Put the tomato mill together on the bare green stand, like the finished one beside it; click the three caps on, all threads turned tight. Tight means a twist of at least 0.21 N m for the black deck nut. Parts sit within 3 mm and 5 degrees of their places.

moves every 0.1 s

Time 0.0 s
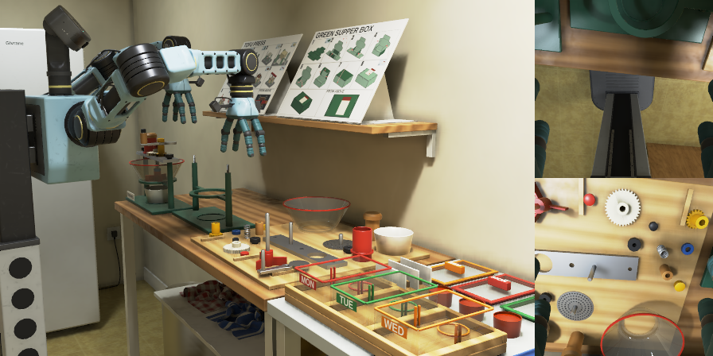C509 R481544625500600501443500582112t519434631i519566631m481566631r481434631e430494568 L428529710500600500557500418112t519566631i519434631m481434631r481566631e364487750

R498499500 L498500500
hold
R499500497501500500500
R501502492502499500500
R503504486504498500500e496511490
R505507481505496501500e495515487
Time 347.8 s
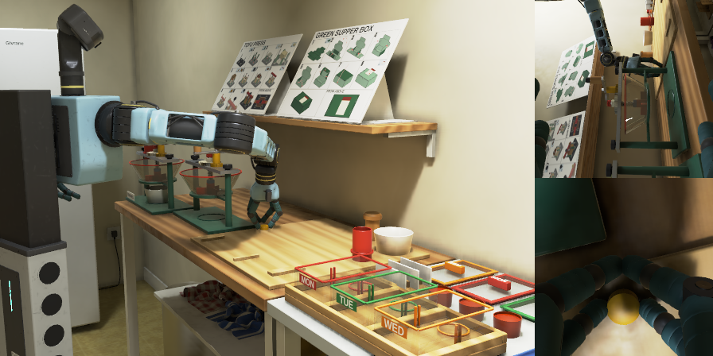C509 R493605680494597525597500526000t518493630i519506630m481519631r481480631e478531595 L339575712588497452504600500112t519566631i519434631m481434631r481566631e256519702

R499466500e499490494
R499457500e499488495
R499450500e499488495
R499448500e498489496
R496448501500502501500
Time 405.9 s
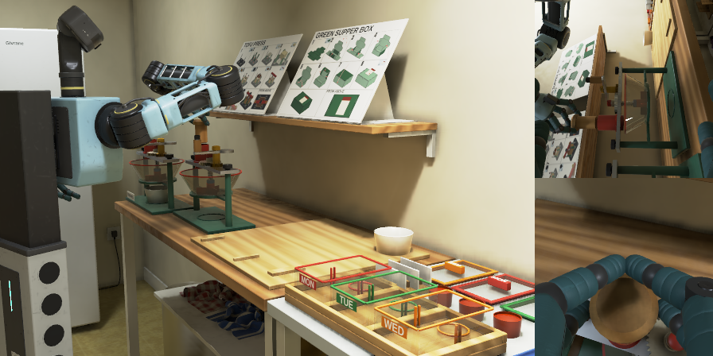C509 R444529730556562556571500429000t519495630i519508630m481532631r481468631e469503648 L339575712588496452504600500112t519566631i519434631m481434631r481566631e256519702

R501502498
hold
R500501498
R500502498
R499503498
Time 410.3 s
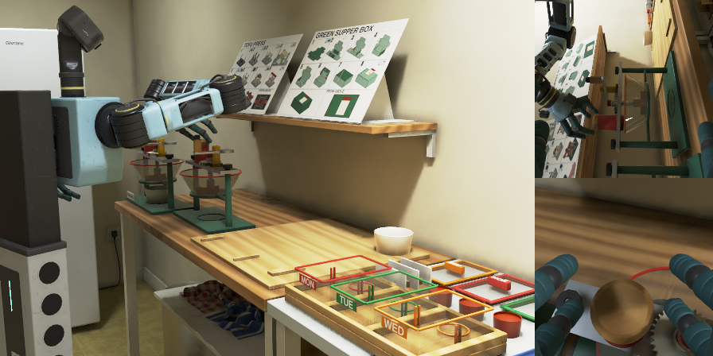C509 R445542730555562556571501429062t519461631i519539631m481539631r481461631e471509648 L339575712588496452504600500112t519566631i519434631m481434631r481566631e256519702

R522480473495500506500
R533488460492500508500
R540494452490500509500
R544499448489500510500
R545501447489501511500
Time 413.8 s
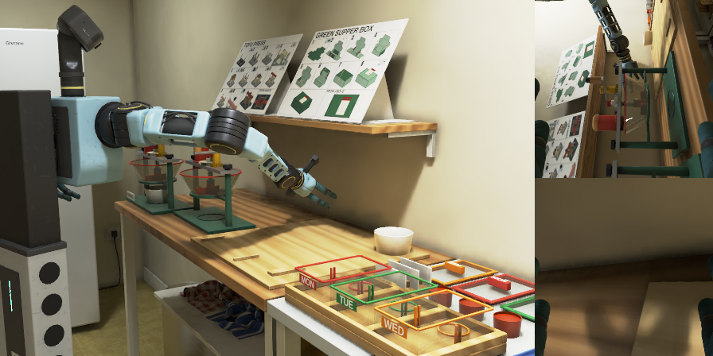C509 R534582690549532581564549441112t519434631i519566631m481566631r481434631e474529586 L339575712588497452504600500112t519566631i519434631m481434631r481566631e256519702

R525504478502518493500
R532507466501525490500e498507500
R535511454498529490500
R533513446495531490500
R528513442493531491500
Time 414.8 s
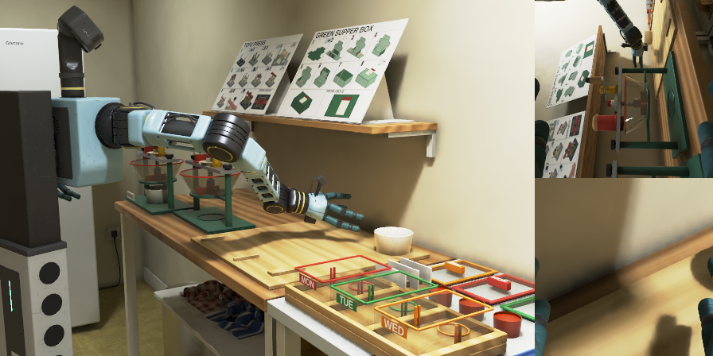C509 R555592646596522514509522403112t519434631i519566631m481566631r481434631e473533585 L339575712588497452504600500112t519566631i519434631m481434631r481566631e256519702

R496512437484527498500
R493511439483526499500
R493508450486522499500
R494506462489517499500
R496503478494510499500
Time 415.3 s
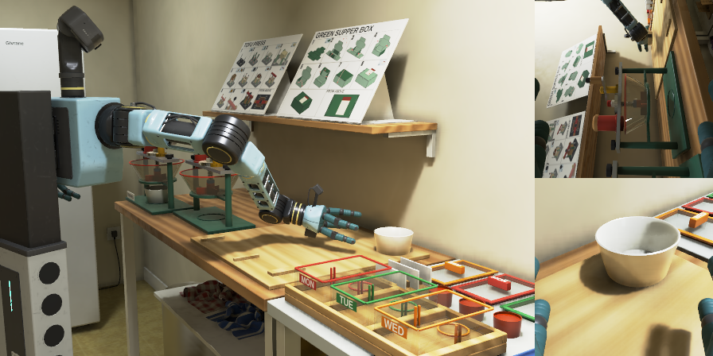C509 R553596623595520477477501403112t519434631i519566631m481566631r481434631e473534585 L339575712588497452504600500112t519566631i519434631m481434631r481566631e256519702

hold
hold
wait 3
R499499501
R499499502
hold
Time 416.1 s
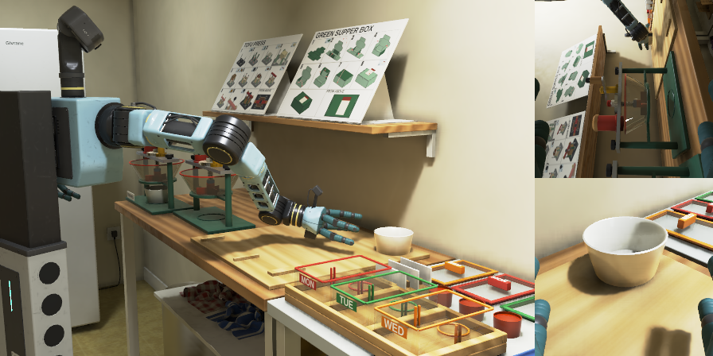C509 R553596621595519475475500403112t519434631i519566631m481566631r481434631e474534586 L339575712588497452504600500112t519566631i519434631m481434631r481566631e256519702

hold
hold
R506501497
R513503494
R521505492
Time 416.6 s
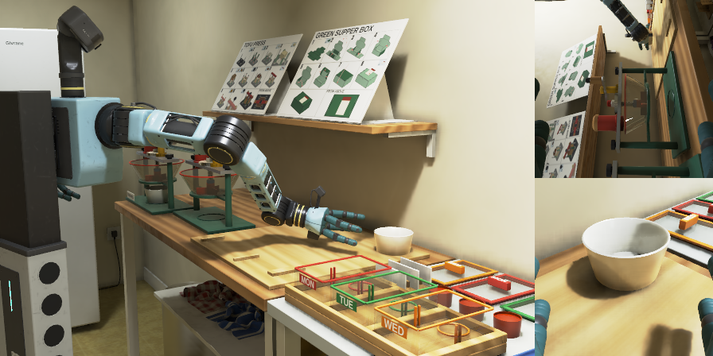C509 R556597621595519475475500403112t519434631i519566631m481566631r481434631e474534587 L339575712588497452504600500112t519566631i519434631m481434631r481566631e256519702

R524507491499501500500e503506509
R523507492
R520506492
R518504494
R516503495
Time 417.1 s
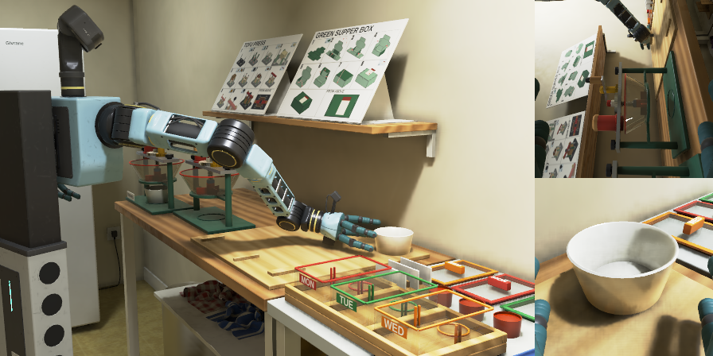C509 R565600617595519474474499404112t519434631i519566631m481566631r481434631e475537591 L339575712588497452504600500112t519566631i519434631m481434631r481566631e256519702

R515503495
R515503495
R515503495
R514503496
R509502497
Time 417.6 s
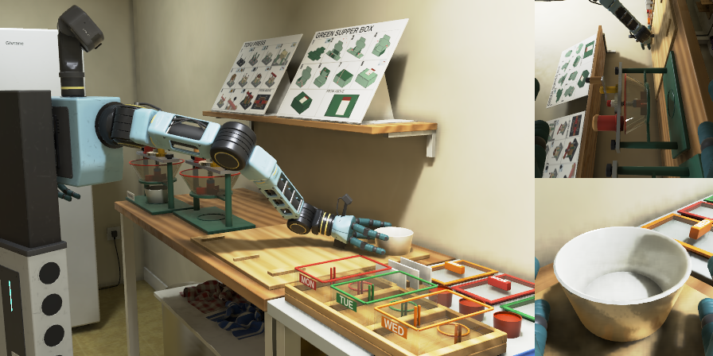C509 R572602616595519474474499404112t519434631i519566631m481566631r481434631e477539595 L339575712588497452504600500112t519566631i519434631m481434631r481566631e256519702

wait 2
Rt500505500i500495500m500495500r500505500
hold
Rr500505500
Rt500504500i500496500m500496500r500504500
Rt500504500i500496500m500496500r500504500
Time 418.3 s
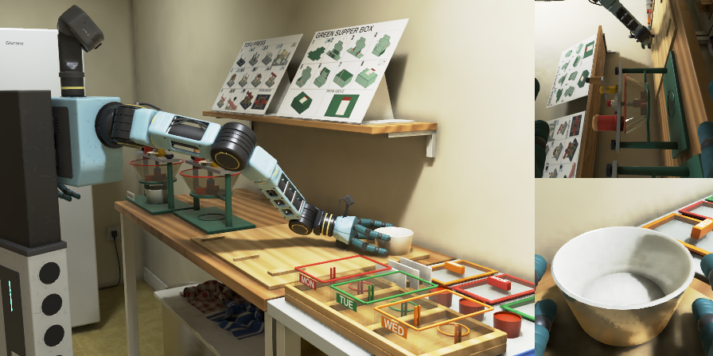C509 R573602616595519474474499404103t519441631i519560632m481560631r481441631e477539595 L339575712588497452504600500112t519566631i519434631m481434631r481566631e256519702

Rt500504500i500496500m500496500r500504500
Rt500504500i500496500m500496500r500504500
Rt500504500i500496500m500496500r500504500
Rt500504500m500496500r500504500
Rt500499500i500497500m500496500r500504500
Ri500501500m500496500r500504500
Rm500496500r500504500
Rm500496500r500504500
Rm500496500r500504500
Rt500499500i500501500m500496500r500504500
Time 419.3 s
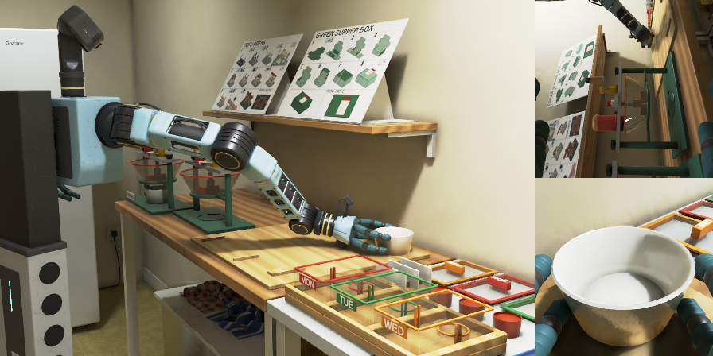C509 R573602616595519474474499404096t519444631i519556631m481548631r481452631e477539595 L339575712588497452504600500112t519566631i519434631m481434631r481566631e256519702

Rm500496500r500504500
Rm500496500r500504500
Rt500504500i500494501m500495500r500505500
Rt500513502i500480502m500481500r500519500
Rt500522501i500466500m500468496r500532496
Rt500523500i500464498m500464494r500537494
Rt500522500r500536494
hold
Rt500521501
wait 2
R497490503
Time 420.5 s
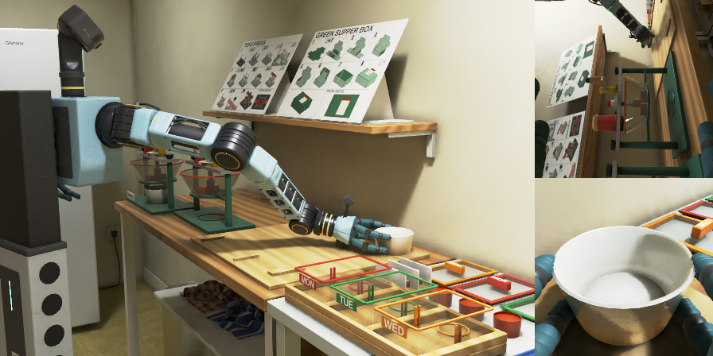C509 R573602616595519474474499404089t519448632i519552632m481545631r481455631e477539595 L339575712588497452504600500112t519566631i519434631m481434631r481566631e256519702

R494481509
R486478525
R478481541
R472486553
R469488559
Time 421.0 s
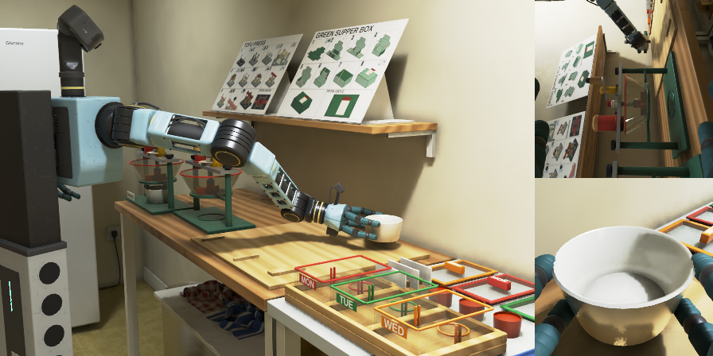C509 R567595627595519474474499404089t519448632i519552632m481545631r481455631e477537595 L339574712588497452504600500112t519566631i519434631m481434631r481566631e256519702

R468490560
R468490561e508500531
R468490561e507500534
R468490559e506501537
R472491550e504502533
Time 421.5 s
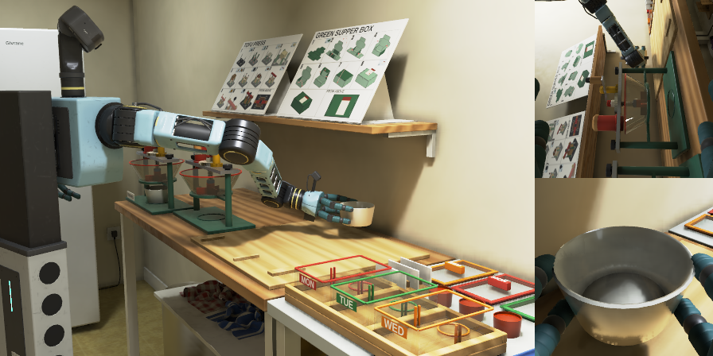C509 R553591653595519474474499404089t519448632i519552632m481545631r481455631e480537608 L339574712588497452504600500112t519566631i519434631m481434631r481566631e256519702

R479493538
R487495522
R494498510
hold
hold
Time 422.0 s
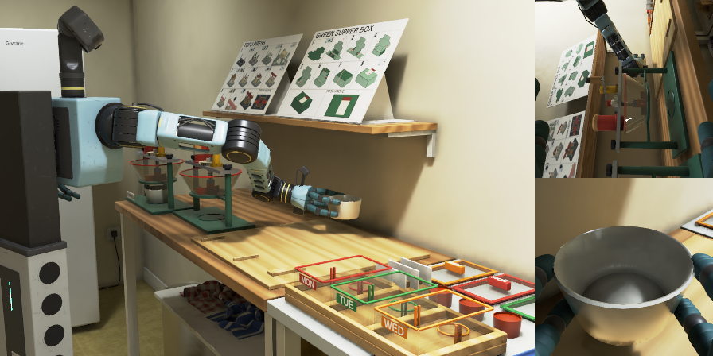C509 R547589664595519474474499404089t519448632i519552632m481545631r481455631e481538615 L339575712588497452504600500112t519566631i519434631m481434631r481566631e256519702

hold
B499499500
B494494500
B485483499
B475470498
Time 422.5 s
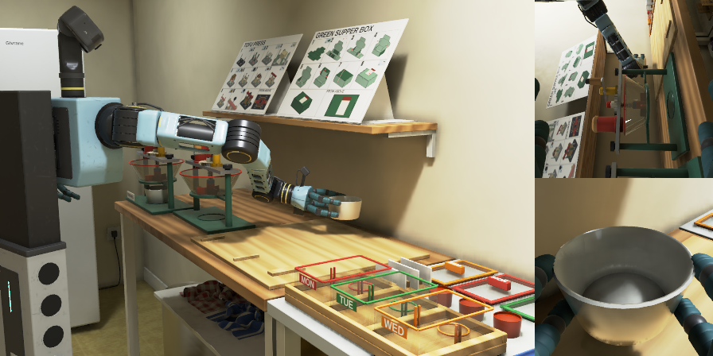C509 R548589661595519474474499404089t519448632i519552632m481545631r481455631e481538611 L339575710588496452504600500112t519566631i519434631m481434631r481566631e256519698

B467461498
B463457498
B464458498
B469463498
B477473499
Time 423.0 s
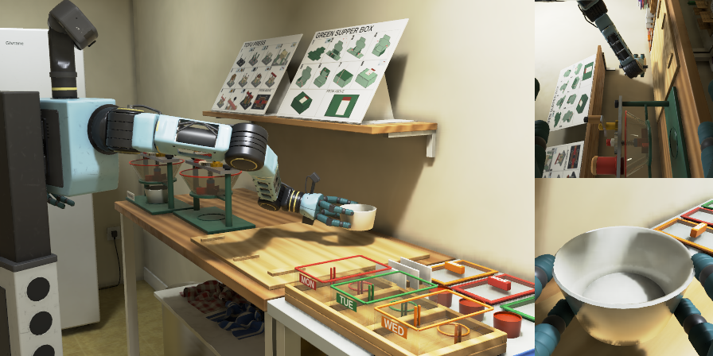C509 R552590630594519473473500404089t519448632i519552632m481545631r481455631e485538583 L344574680587497451504600501112t519566631i519434631m481434631r481566631e261519672

B487485499
R498498504
hold
R499499503500500500500
hold
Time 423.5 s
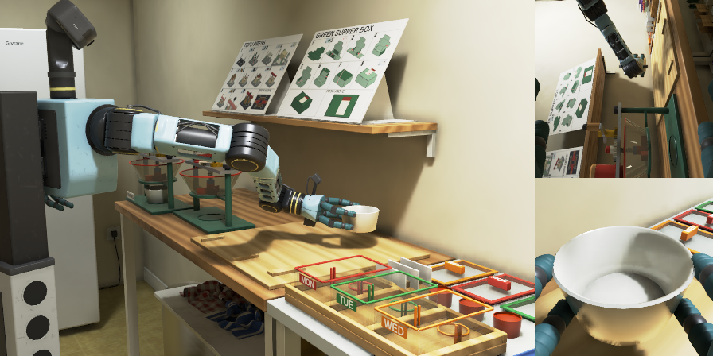C509 R553589627594519473473499404089t519448632i519552632m481545631r481455631e486538578 L345575677587496451504600500112t519566631i519434631m481434631r481566631e261519667

hold
hold
hold
hold
hold
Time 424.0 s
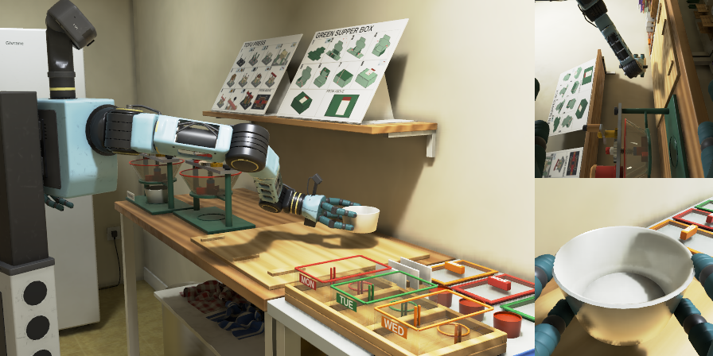C509 R553589626594519473473499404089t519448632i519552632m481545631r481455631e486538578 L345575676587497451504600500112t519566631i519434631m481434631r481566631e261519667

hold
hold
R496490500
R490482503500498500500
R474482508500492500500
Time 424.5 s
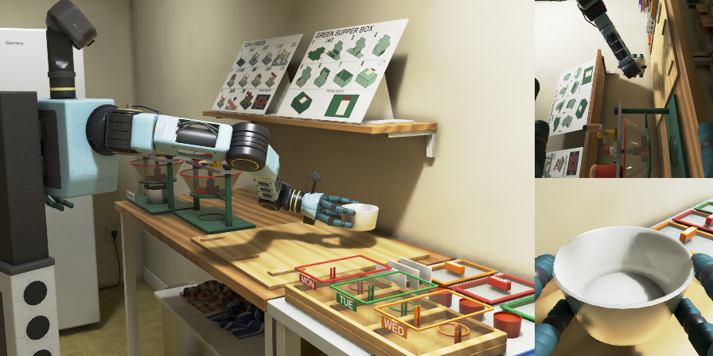C509 R552587626595519474473499404089t519448632i519552632m481545631r481455631e486537577 L345575676587497451504600500112t519566631i519434631m481434631r481566631e261519667

R458490513500486500500
R445500517500482500500
R439505519500480500500
R438507520500480499500
R438508520500480499500
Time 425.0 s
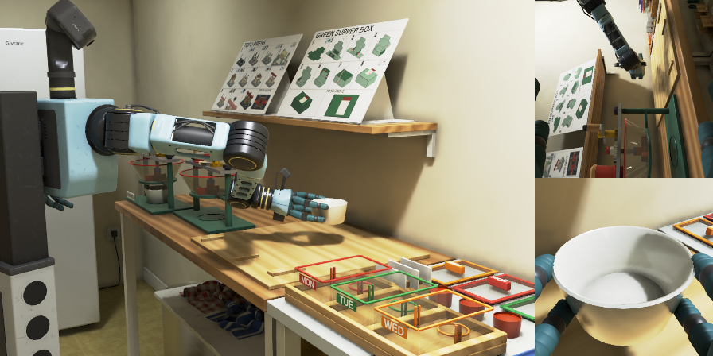C509 R530586634598519498498499400089t519448632i519552632m481545631r481455631e485536570 L345575676587497451504600500112t519566631i519434631m481434631r481566631e261519667

R438509520500480500500e500504503
R437508520501480500500e501504506
R437508520501479500500
R437508520500479500500
R438509521500479500500
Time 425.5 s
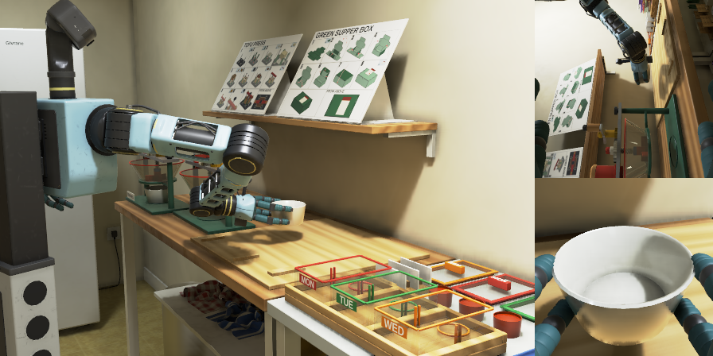C509 R503590643594519528528500404089t519448632i519552632m481545631r481455631e485539573 L345575676587497451504600500112t519566631i519434631m481434631r481566631e262519667

R438509521500480500500
R438508521500480500500e497520518
R438508521500480500500e496521520
R439508521500479500500e494523518
R440508523500479500500e493523520
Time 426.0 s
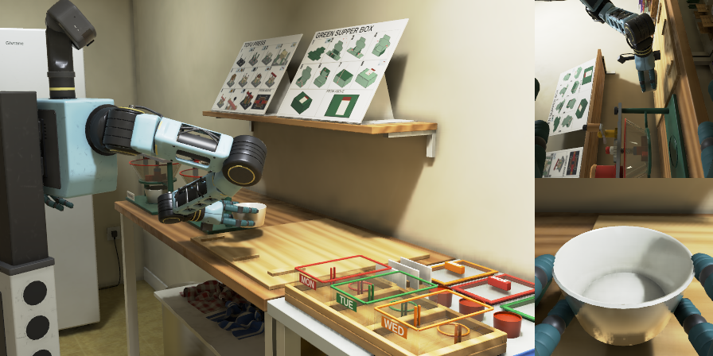C509 R477593653582519554555499416089t519448632i519552632m481545631r481455631e484546581 L345575676587497451504600500112t519566631i519434631m481434631r481566631e261519667

R441509526500478500500
R442509529501478500500
R444508533501478500500
R446508536500479501500
R449508538500479501500
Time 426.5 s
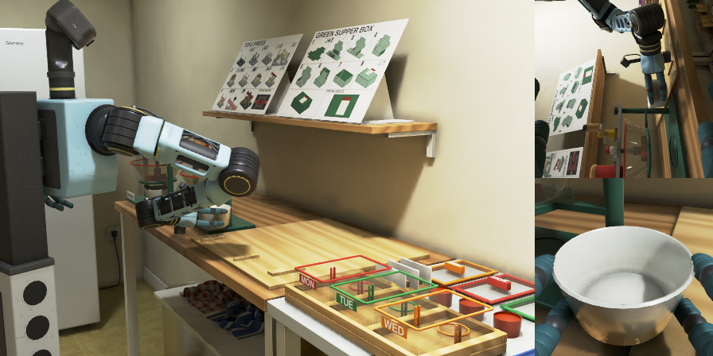C509 R452597667562519576578500437089t519448632i519552632m481545631r481455631e480554593 L345575676587497451504600500112t519566631i519434631m481434631r481566631e261519667

R452508538500479501500
R461506533500482500500
R471504526500487500500
R483502515500492500500
Re498497508
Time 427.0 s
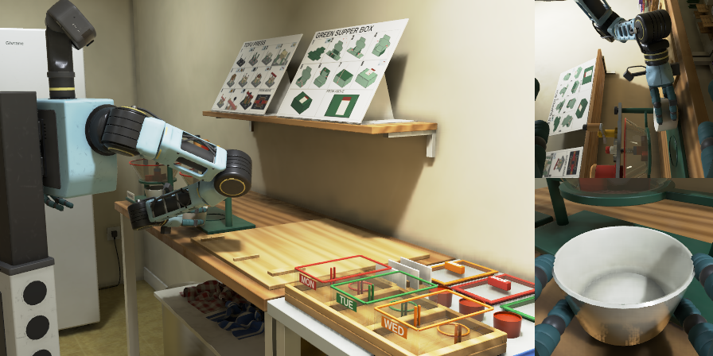C509 R436599681543519588590500456089t519448632i519552632m481545631r481455631e476557604 L345575677587496451504600500112t519566631i519434631m481434631r481566631e261519667

hold
R500500499
hold
R501500500
R504499507
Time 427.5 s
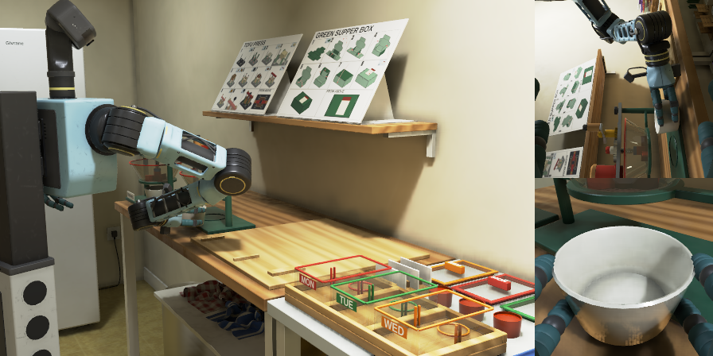C509 R436600681542519589591500458089t519448632i519552632m481545631r481455631e476556605 L345575677587496451504600500112t519566631i519434631m481434631r481566631e261519667

R509499515
R513498524
R516499529
R516499532
R516499533
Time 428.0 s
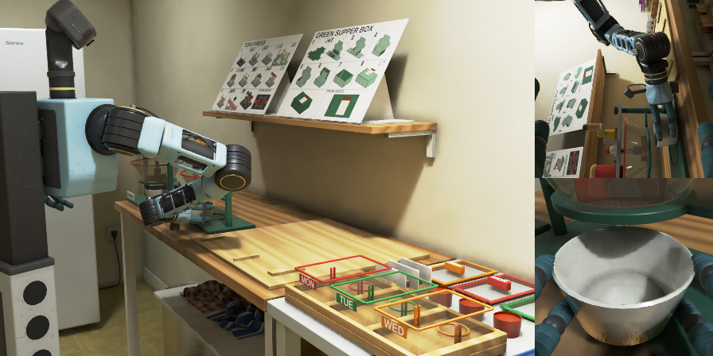C509 R442599693542519589591500458089t519448632i519552632m481545631r481455631e476553607 L345575677587496451504600500112t519566631i519434631m481434631r481566631e262519667

R516498534
R516499533
R515499528
R512499523
R510500518
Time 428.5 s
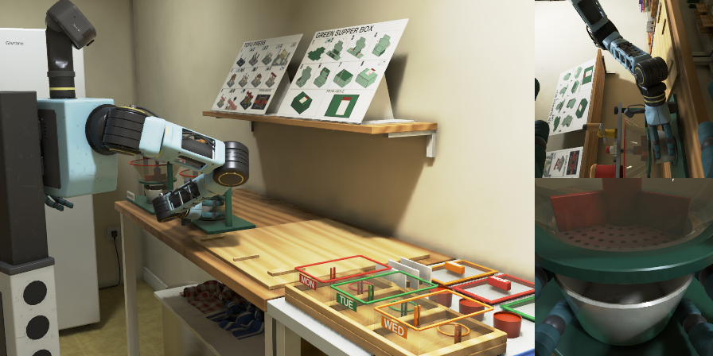C509 R448599706542519589591500458089t519448632i519552632m481545631r481455631e474552612 L345575677587496451504600500112t519566631i519434631m481434631r481566631e261519667

R507500514
R504500508
R502499503
R501499500499500500500
hold
